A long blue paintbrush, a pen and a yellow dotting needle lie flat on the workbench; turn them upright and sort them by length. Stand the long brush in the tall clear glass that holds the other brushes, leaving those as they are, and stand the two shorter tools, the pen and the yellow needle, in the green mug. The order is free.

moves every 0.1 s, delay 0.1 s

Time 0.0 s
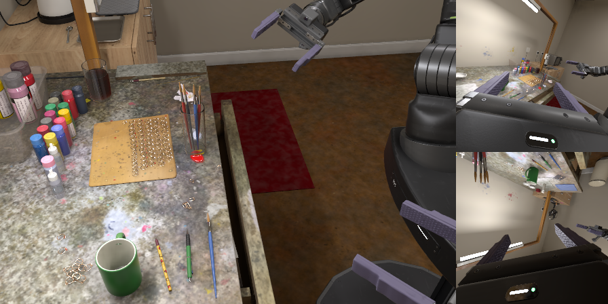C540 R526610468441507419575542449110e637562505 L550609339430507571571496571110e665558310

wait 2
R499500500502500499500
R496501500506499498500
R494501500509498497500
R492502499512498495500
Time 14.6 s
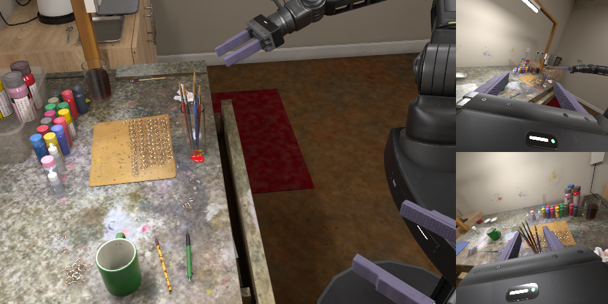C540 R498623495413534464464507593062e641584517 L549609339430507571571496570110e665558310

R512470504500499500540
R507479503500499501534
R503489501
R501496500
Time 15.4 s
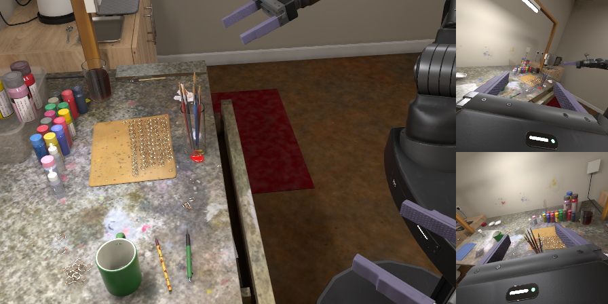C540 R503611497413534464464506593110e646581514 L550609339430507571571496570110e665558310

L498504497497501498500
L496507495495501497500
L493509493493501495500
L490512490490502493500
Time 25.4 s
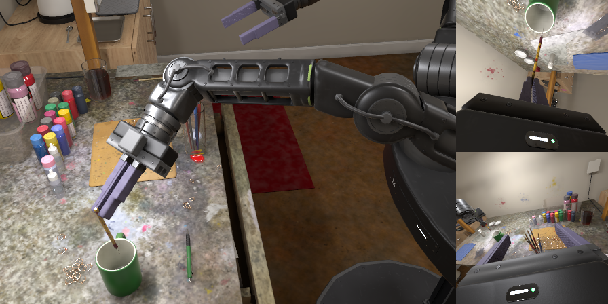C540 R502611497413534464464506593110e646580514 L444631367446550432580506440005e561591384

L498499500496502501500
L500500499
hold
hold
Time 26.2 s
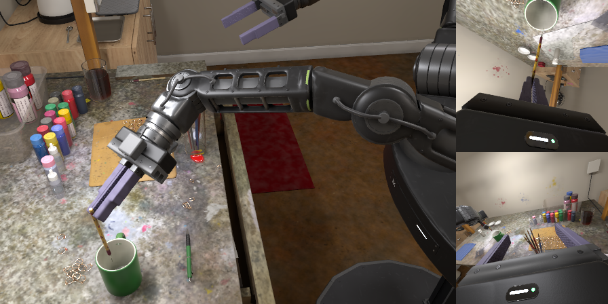C540 R502611497413534464464506593110e646580514 L443635368443545431578504437005e561595386

L501537498
L501536499
L501529499
L501521500
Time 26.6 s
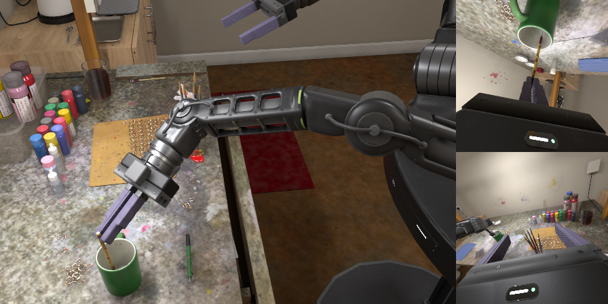C540 R502611497413534464464506593110e646580514 L443652367443545431578503438005e560603386

L501513499
L502508499500500501524
hold
hold
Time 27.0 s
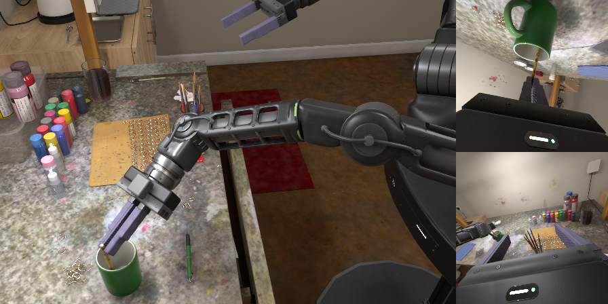C540 R502611497413534464464506593110e646580514 L443656367442544431578504437005e560605387

hold
hold
L501499499
hold
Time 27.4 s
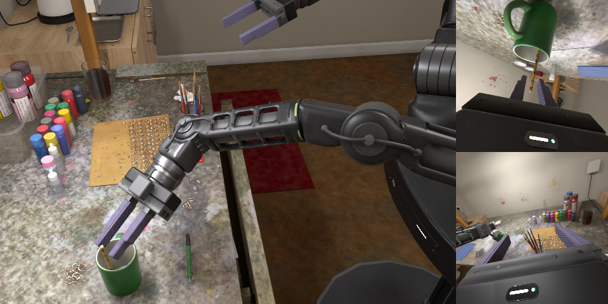C540 R502611497413534464464506593110e646580514 L443657367443545431578504438029e560605387

hold
hold
L504495503
L508491506501500499500
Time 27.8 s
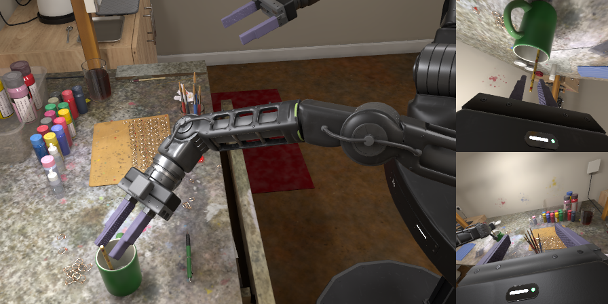C540 R502611497413534464464506593110e646580514 L443657368443545431578504438029e560604387

L511489509505498498500
L513490510509496497500
L514493508513494496500
L515498506515494496500
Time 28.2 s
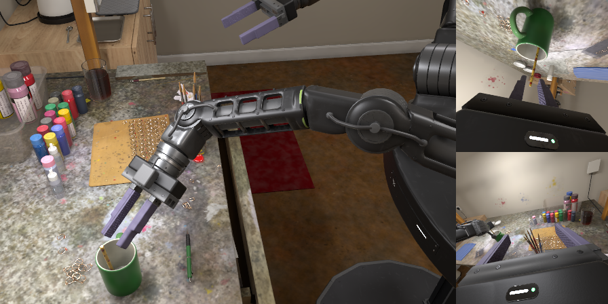C540 R502611497413534464464506593110e646580514 L448653372447553434580507441029e561597387

L514501505516494496500
L514503505516493495500
L515506503516493495500
L516508502516494495500
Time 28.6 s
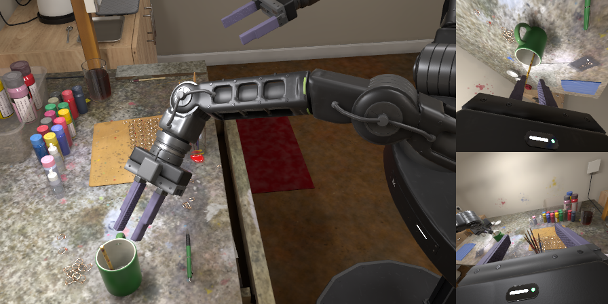C540 R502611497413534464464506593110e646580514 L454654374457571444587514452029e561590383

L517509502516494495500
L518511501516493495500
L518513501516493495500
L518514500516493495500
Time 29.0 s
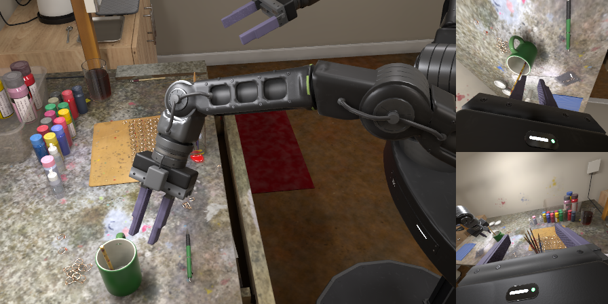C540 R502611497413534464464506593110e646581514 L461659375468585459592517465029e561582376

L517515500516494495500e498488476
L517516500516494495500
L516517500516494495500
L516518500516493495500
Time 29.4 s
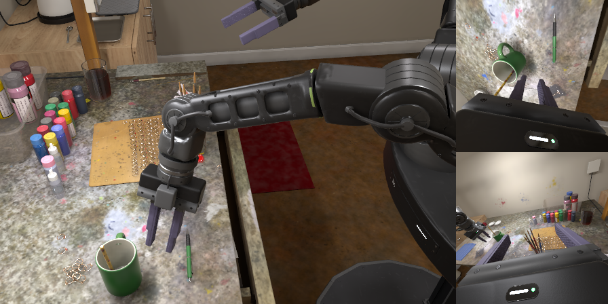C540 R502611497413534464464506593110e646581514 L468666376478595478596517478029e561577366

L515519500516493495500
L515519501516494495500
L513519501516494495500
L512520501516494495500
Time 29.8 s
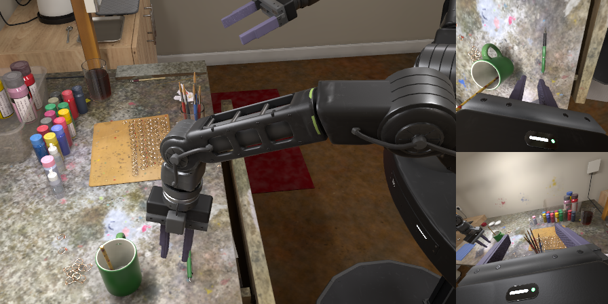C540 R502611497413534464464506593110e646581514 L474674376487599499599513491029e559577356

L510520502517494495500
L509519503517493496500
L507519503516493496500
L505517504515494496500
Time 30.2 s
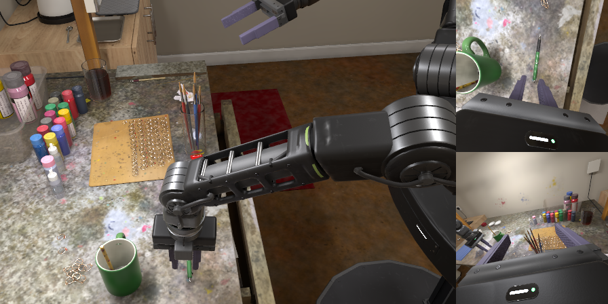C540 R502611497413534464464506593110e646581514 L478683377493597523600507504029e557581345

L503514504512495496500
L502509503509497497500
hold
L501501499
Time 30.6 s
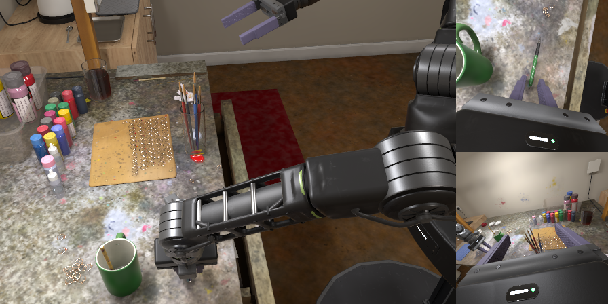C540 R502611497413534464464506593110e646581514 L479689379496593537599500511029e555587340

hold
hold
L500505500
L500510501
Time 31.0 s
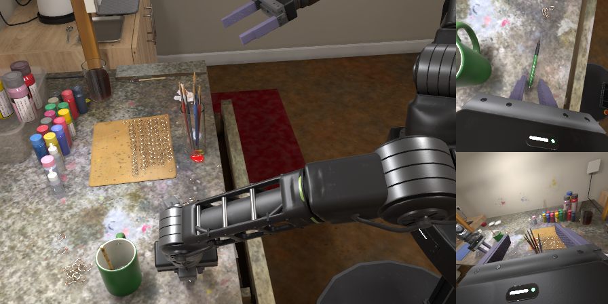C540 R502611497413534464464506593110e646581514 L479689379496593538599500511029e555588340

L501509501
L501506501
L501503500
hold
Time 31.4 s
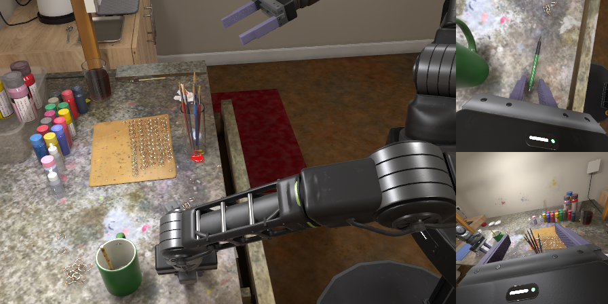C540 R502611497413534464464506593110e646581514 L478693380496593538599500511029e554590341

hold
L501501500501500500471
hold
L501501500500500500500
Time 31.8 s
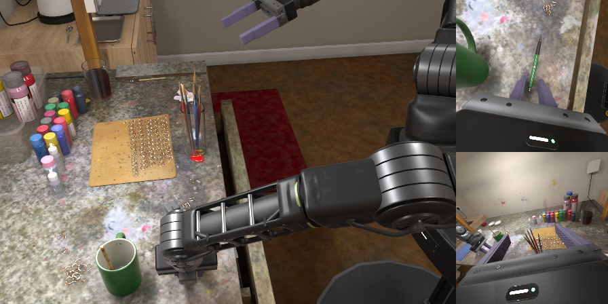C540 R502611497413534464464506593110e645581514 L478693380496592538599500511029e554590340

hold
hold
hold
hold
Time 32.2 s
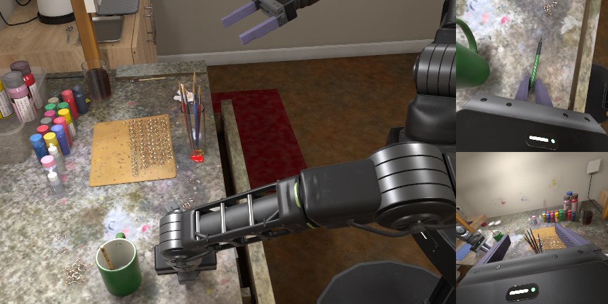C540 R502611497413534464464506593110e645581514 L478693380496592538599500511011e554590341

hold
hold
hold
L502491499499500500500
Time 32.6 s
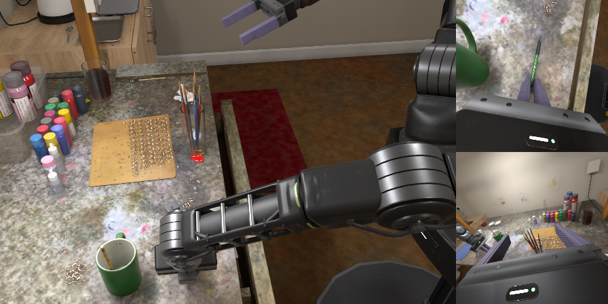C540 R502611497413534464464506593110e646581514 L478693380496592538599500511011e554590341

L501480498497501501500
L498471497491504503500
L497469495486506504500
L495467495483506505500
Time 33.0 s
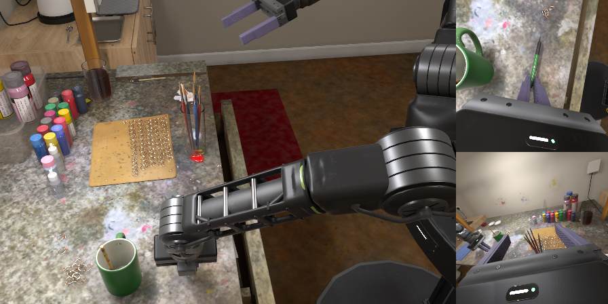C540 R502611497413534464464506593110e646581514 L478684379494595530600504507011e557581345

L493468494483506506500
L491468494483507506500
L490469494483507505500
L489470494483506505500
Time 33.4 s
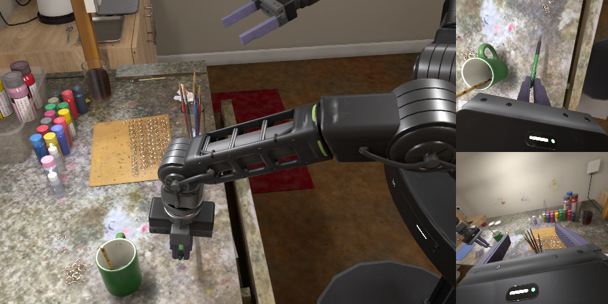C540 R502611497413534464464506593110e645581514 L474670377487599506599513494011e561574356

L488472494483506505500
L487473493483506506500
L487474493483506506500
L486475494483506506500
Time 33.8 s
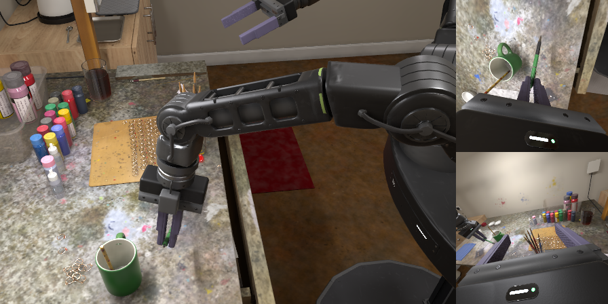C540 R502611497413534464464506593110e645580514 L468658374479596482597518482011e562573365

L486476494482507505500
L486478494482507505500
L485480494483506506500
L485481494484506506500
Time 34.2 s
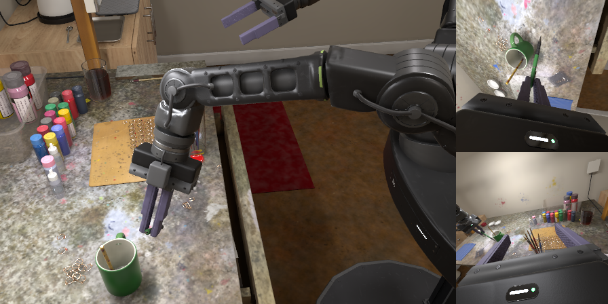C540 R502611497413534464464506593110e646580514 L462648372468586461592519467010e563577374

L485483494484506506500
L486485494483507506500
L486486495483507506500
L487488495483506506500
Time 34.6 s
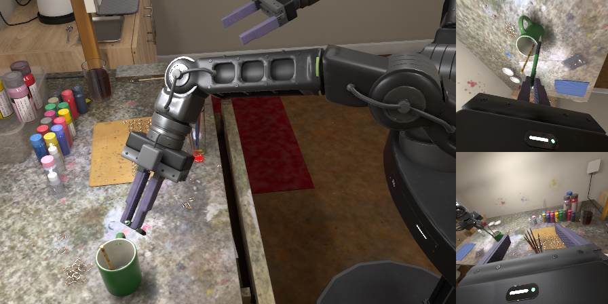C540 R502611497413534464464506593110e646580514 L455640370457571445587517453010e563581381

L488491496483506506500
L488493496483507506500
L490494496484506505500
L493496498487505504500
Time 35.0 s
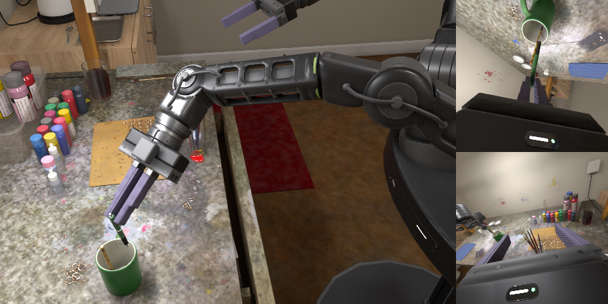C540 R502611497413534464464506593110e646580514 L449637369446551434581510442010e564586387

L495498498491504503500
L498499499496502502500
L501500499
hold
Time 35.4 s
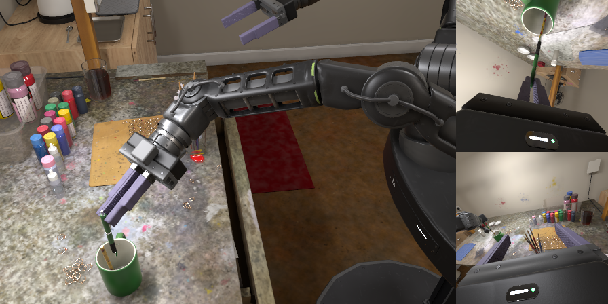C540 R502611497413534464464506593110e646580514 L447636368441542431578507437010e565588389

hold
L501507499
L501516499
L501527498
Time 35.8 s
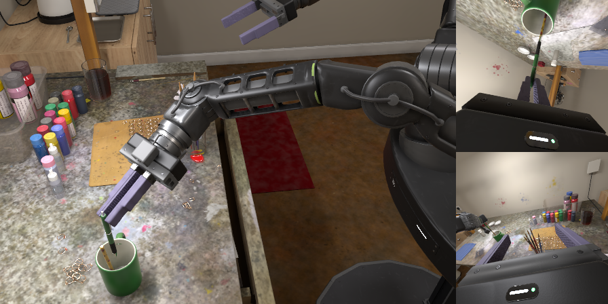C540 R502611497413534464464506593110e646580514 L447639368441542431578507438010e564590389

L501534499
L501537499
L501536499
L501530499
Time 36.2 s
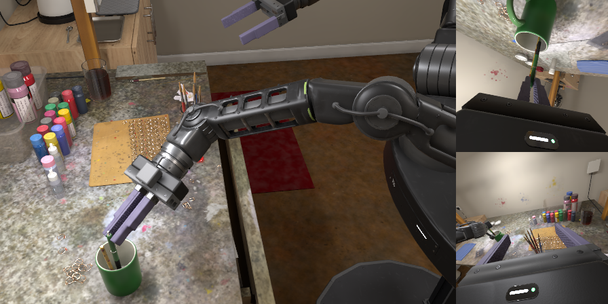C540 R502611497413534464464506593110e646580514 L447654368441542431578507438010e562599390

L501522500
L501513500
L502507499500500500520
hold
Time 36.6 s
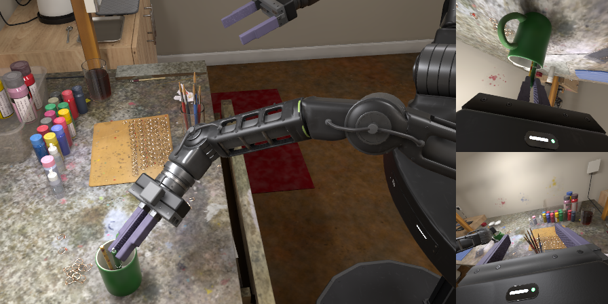C540 R502611497413534464464506593110e646580514 L447662368441542431578507438010e562603390

L501500499
hold
hold
hold
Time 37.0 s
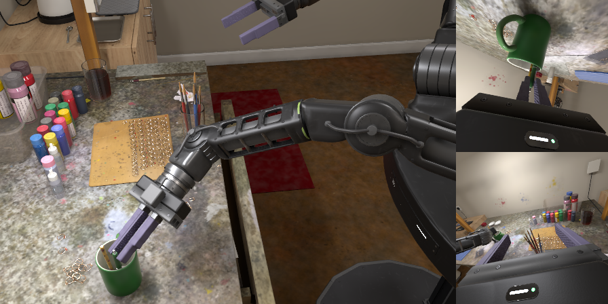C540 R502611497413534464464506593110e646580514 L447663368441542431578507438022e562604390

hold
hold
hold
hold
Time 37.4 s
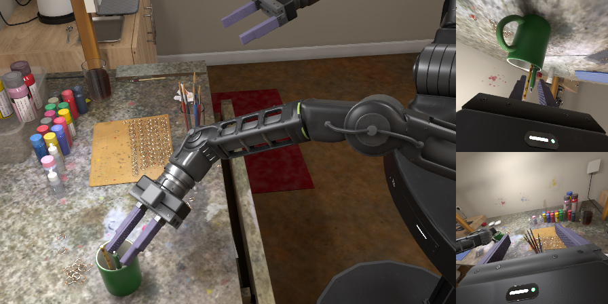C540 R502611497413534464464506593110e646580514 L447663368441542431578507438030e562604390

L505494504
L510487510
L515477516
L519470520500500500540e513471509
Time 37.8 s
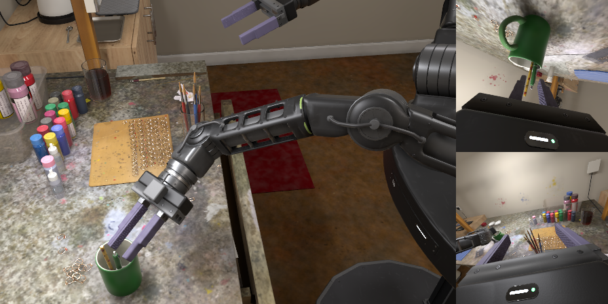C540 R502611497413534464464506593110e646581514 L449659371441541431578507437030e565598393

L519466521500500500540
L518465519500499500540
L517464517500499500540
L515462515500500500540
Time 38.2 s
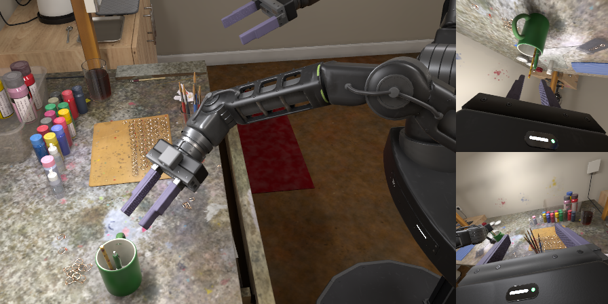C540 R502611497413534464464506593110e645581514 L457644381441541431578507437046e571585396

L514460514500500500540
L512461512500499500540
L509468508500499500540
L506478505500500500532
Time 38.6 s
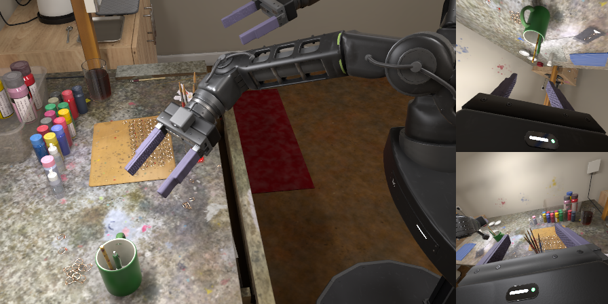C540 R502611497413534464464506593110e645580514 L463628387441542431578507437082e576577397

L504489502
L502496500
hold
hold
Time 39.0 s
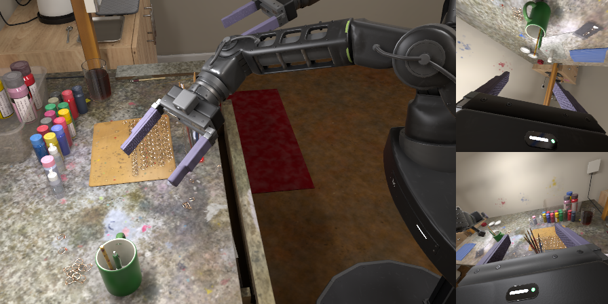C540 R502611497413534464464506593110e645580514 L463623388441542431577507437110e577576397

hold
hold
hold
hold
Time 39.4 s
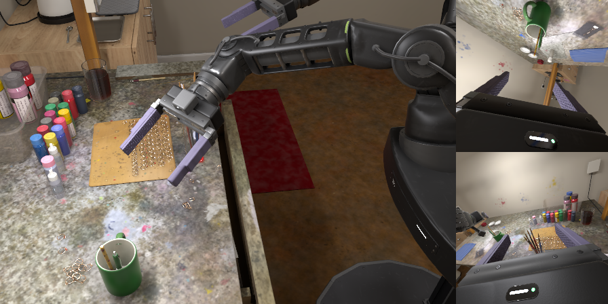C540 R502611497413534464464506593110e645580514 L463623388441542431578507437110e577576397

hold
hold
hold
hold
